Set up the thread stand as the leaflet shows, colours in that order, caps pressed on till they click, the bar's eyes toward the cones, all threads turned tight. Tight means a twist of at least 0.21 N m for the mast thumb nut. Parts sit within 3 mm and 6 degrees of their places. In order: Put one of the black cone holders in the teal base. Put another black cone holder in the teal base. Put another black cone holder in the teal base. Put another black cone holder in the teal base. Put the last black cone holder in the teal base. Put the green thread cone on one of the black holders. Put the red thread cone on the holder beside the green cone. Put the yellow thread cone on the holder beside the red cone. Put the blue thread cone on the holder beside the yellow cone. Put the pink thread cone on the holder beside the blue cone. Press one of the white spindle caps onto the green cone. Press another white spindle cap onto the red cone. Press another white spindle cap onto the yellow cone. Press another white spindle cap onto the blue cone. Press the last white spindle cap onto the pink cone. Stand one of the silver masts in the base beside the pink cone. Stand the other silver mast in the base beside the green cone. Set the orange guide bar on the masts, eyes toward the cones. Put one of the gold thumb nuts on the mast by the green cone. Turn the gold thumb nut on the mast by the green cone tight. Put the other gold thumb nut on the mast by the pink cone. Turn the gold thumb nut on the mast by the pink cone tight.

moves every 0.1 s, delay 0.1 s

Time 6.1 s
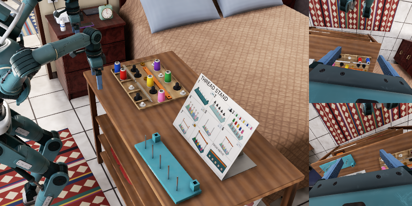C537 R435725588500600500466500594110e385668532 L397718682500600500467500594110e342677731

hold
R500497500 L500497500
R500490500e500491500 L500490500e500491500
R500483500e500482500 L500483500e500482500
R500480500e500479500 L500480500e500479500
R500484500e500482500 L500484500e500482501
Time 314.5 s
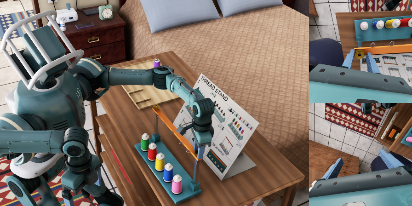C537 R449716423500600500547500588110e374661423 L539751503498600499461500592036e507708571

L500500500501446501500
L499500500501446500500
L500500500501446500500
L500500500501450500500e500498501
L500500500501458501500
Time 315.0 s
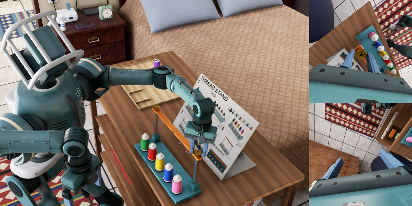C537 R449716423500600500547500588110e374660423 L539751503498600499401498516036e507708571

L500500500500475500500
L500501500500491500500
L500500500
L500500500500501500464
hold
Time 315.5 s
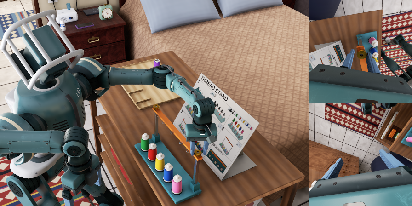C537 R449716423500600500547500588110e374660423 L539751503498600498400498494030e508708571

L500500500500500500500
hold
L500500500500503500500
L500500500500518500500
L500500500499536500500
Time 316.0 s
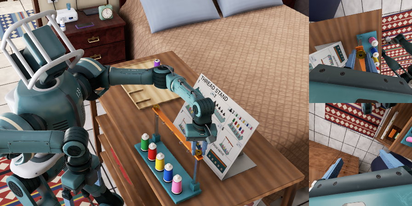C537 R449716423500600500547500588110e374660423 L539751503498600498400498506027e508708571

L500500500499547500500e500498499
L500500500499552500500
L499500500499554500500
L499500500499554500500
L500500500499554500500e500498498
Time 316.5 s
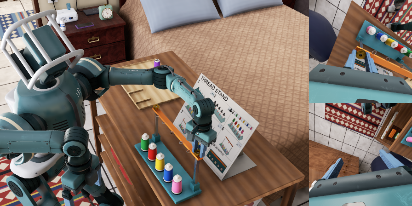C537 R449716423500600500547500588110e374660423 L539751503498600499448500585027e508708571

L500500501499554500500
L499500501499555500500
L499500501499555500500
L499500501499554500500
L499500501499554500500e500498501
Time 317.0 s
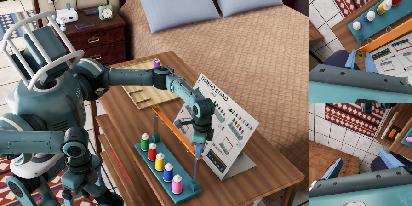C537 R449717423500600500547500588110e374661423 L539751503499600499547501588027e507709571

L499500502499554500500
L499500502499554500500
L500500502500555500500
L500500502500555500500e500500500
L499500502500554500500
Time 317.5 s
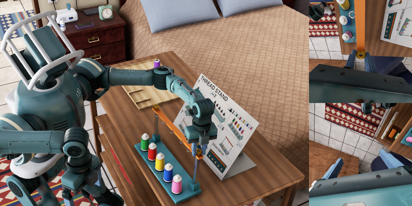C537 R449716423500600500547500588110e374660423 L539751503499600499600501504027e507708571

L500500502500554500500
L500501502500554500500e499498503
L500501502499554499500
L500500501500554500500
L501500501500554500500
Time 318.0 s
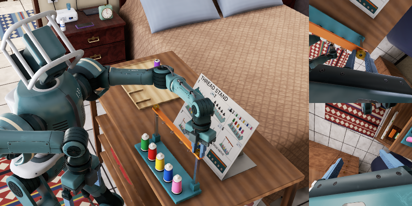C537 R449716423500600500547500588110e374661423 L539751503499600498555499416027e508708571

L501501501500555500500
L500501501499555499500e501498500
L500501501499554499500
L501501500500553500500
L501500500500550500500
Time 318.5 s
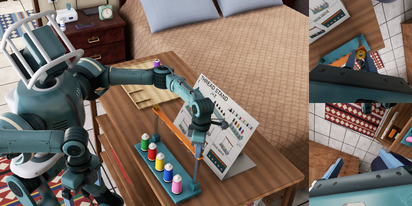C537 R449716423500600500547500588110e374660423 L539751503499600498448498415027e508709572

L500500500499543500500
L500500500499526500500
hold
L500500500500501500500
hold
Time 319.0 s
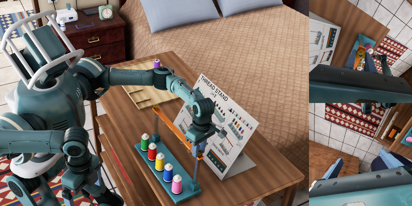C537 R449716423500600500547500588110e374660423 L539751503498600498424497435027e508709571

L500500500500497500510
L500500500500481500509e500496501
L500500500501464500500
L500499500501454501500
L500500500501448501500
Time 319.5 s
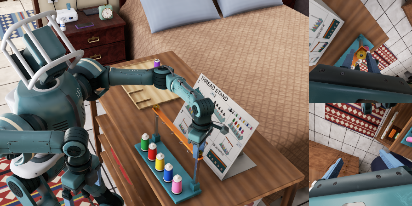C537 R449716423500600500547500588110e374661423 L539751503499600498461498408036e508709571

L500501500501446500500e500499500
L500500499501446500500
L500499500501446500500
L500500500501446501500e500499499
L500501500501446501500
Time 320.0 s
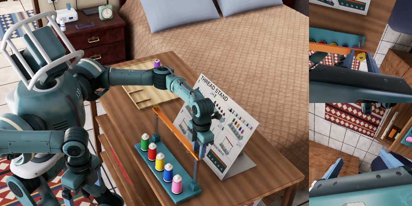C537 R449716423500600500547500588110e374660423 L539751503499600499559500419036e508708571

L500501500501445500500
L499500500501445500500e500499500
L500499500501446500500
L500499500501446501500
L500501500500446501500e500500501
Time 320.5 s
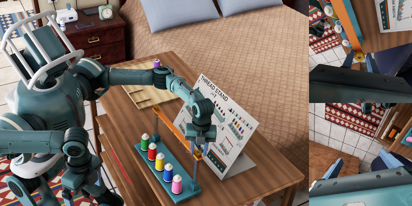C537 R449716423500600500547500588110e374660423 L539751503499600499599501510036e507709571

L500501500501446500500
L500500500501446500500
L499500500501446501500e500497499
L500500501501445501500
L500499500501445500500
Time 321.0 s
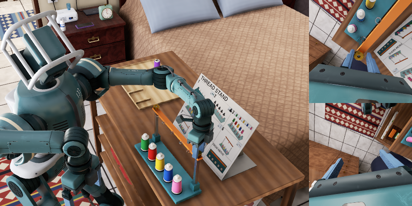C537 R449716423500600500547500588110e374661423 L539751503498600499532501595036e507708571

L500500500501446500500
L500500500501446500500
L500500500501445501500e500498500
L500500500500445501500
L500500500500446500500
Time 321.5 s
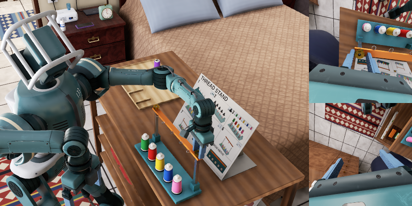C537 R449716423500600500547500588110e374660423 L539751503498600498434500575036e507708571

L500501500501446500500e500499502
L500500500501447501500
L500499500501450501500
L500500500501457500500
L500500499501475500500
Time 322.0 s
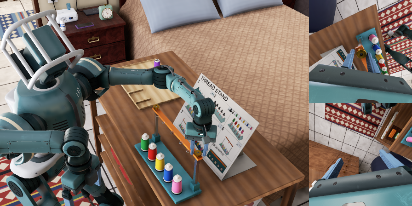C537 R449716423500600500547500588110e374660423 L539751503498600498400498501036e508708571

L500500500500492500500
hold
L500500500500500500464
hold
hold
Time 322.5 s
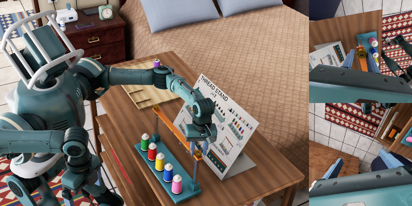C537 R449716423500600500547500588110e374660423 L539751503498600498400498493036e508708571

hold
hold
hold
L500500500500503500500
L500500500500518500500e499497501
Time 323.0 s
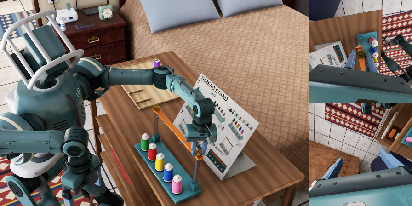C537 R449716423500600500547500588110e374660423 L539751503498600498400498495027e508708571

L500500500499536500500
L500500500499547500500
L500500500499552500500
L500500500499554500500e499499501
L499500500499555500500
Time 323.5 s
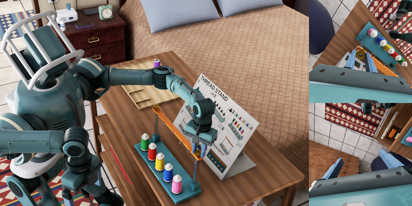C537 R449717423500600500547500588110e374661423 L539751503498600499431500573027e507708571

L499500500499555500500
L499500501499554500500
L500500501499554500500e500500500
L500500501499554500500
L499500501499554500500
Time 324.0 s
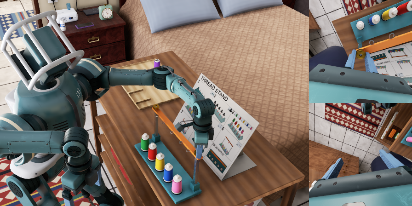C537 R449717423500600500547500588110e374661423 L539751503498600499528501596027e507708571

L499501502499555500500e500499503
L499501502499555500500
L500501502499554500500
L500501503500554500500
L499501503500554500500e500499502
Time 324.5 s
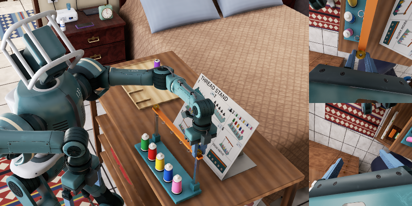C537 R449717423500600500547500588110e374660423 L539751503499600499597501525027e507709571

L499501503500554499500
L500501503500555499500
L501501503500555500500
L501501502500554500500e499499502
L500501502500554499500
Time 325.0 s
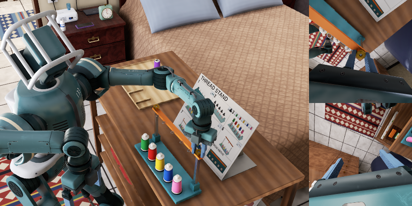C537 R449717423500600500547500588110e374661423 L539751503499600498563499422027e508708571

L501501502500554499500
L501501501500554500500
L501501501500554500500e499499501
L501501500499554499500
L501501500499554499500
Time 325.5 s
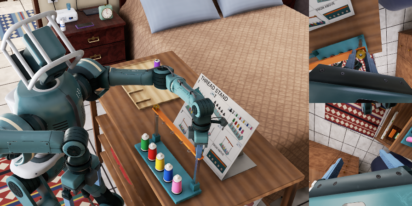C537 R449717423500600500547500588110e374661423 L539751503499600498475498403027e508709572

L501501500499550500500
L500501500499543500500e500498501
L500501500500526500500
L500501500500509500500
hold
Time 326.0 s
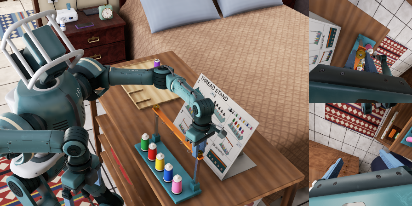C537 R449716423500600500547500588110e374660423 L539751503499600498423498436027e508708572

hold
L500501500500482500510
L500501500501463500509
L500500500501454501500
L500499499500450501500
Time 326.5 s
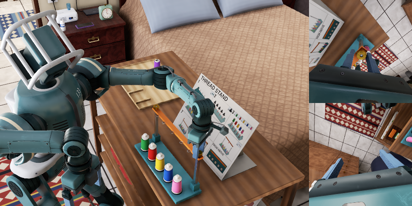C537 R449716423500600500547500588110e374660423 L539751503499600498459498409036e508709572

L500500499501448500500e499498501
L500500500501448500500
L500499500501448500500
L500500500501448501500
L500501500501448501500e500498498
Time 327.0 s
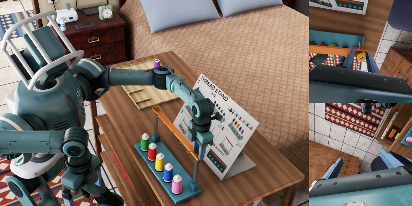C537 R449716423500600500547500588110e374661423 L539751503499600498554499416036e508709571

L500500500501448500500
L500499500501448500500
L500500500501448501500
L500500500501448501500e499498501
L500500500501448500500
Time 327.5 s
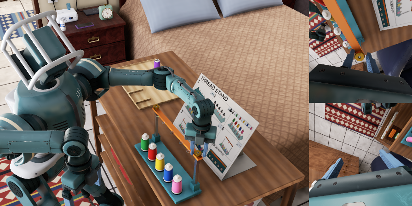C537 R449716423500600500547500588110e374661423 L539751503499600499600501500036e507708571

L500500500501448500500
L500501500501448501500
L500500500500448501500e500498502
L500500500501448500500
L500500501501448500500
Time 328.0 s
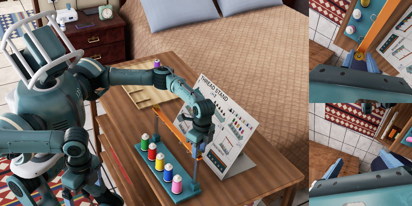C537 R449716423500600500547500588110e374660423 L539751503498600499546501589036e507708571

L499500500501448501500
L500500500501452501500e499498502
L500500500501459500500
L500499500500476500500
L500500500500492500500
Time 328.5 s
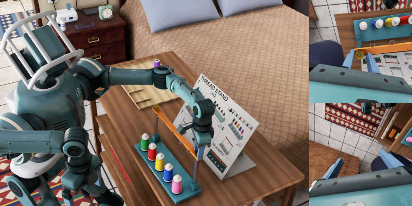C537 R449716423500600500547500588110e374660423 L539751503498600499480501598036e507708571

hold
L500500500500500500464
hold
hold
hold
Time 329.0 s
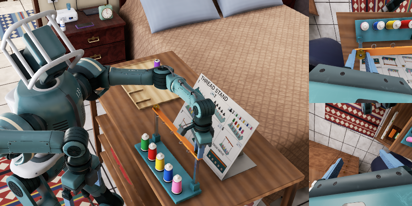C537 R449717423500600500547500588110e374660423 L539751503498600499479501598027e507708571

L499500501500503500500
L499500501500518500500
L500500501500535500500
L500500501499545500500
L500500501499550500500e500499500
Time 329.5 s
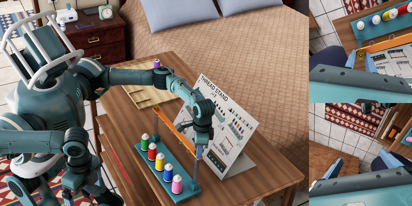C537 R449717423500600500547500588110e374660423 L539751503498600499523501597027e507709571

L499500502499553499500
L499500502499553499500
L500501502499553500500
L500501502500553500500e500499500
L499501502500553500500
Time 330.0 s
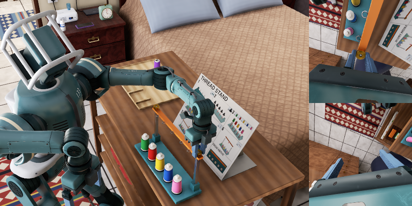C537 R449717423500600500547500588110e374660423 L539751503499600499594501534027e507708571

L500501502500553500500
L500501503500553500500
L500501503500553500500e500498502
L501501503500552500500
L501501502499552500500
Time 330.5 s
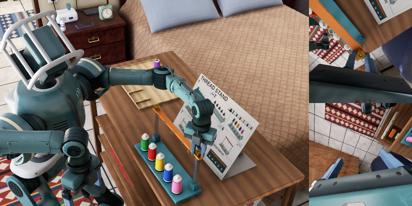C537 R449716423500600500547500588110e374660423 L539751503499600499580500440027e508708571

L501501502499553500500
L501501502499553499500
L501501502499553499500e501498500
L501501501500551499500
L500500500500493500500
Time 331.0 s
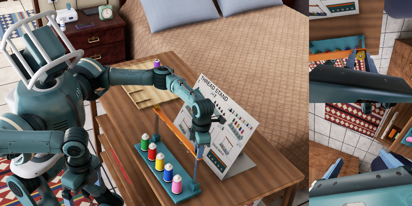C537 R449716423500600500547500588110e374660423 L539751503499600498496498400027e508709571

hold
hold
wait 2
L500500501500500500514
hold
hold
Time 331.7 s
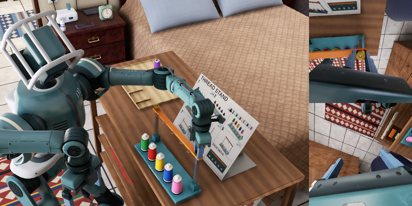C537 R449716423500600500547500588110e374660423 L539751503499600498519498402038e508709571

hold
L500499499
L500493500
L500485500
L497474500
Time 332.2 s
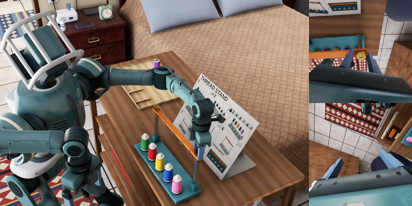C537 R449716423500600500547500588110e374660423 L539748503499600498520498402040e507708571

L492467501
L481466504
L471469507e499483514
L469475507e498479515
L473481506e497481513
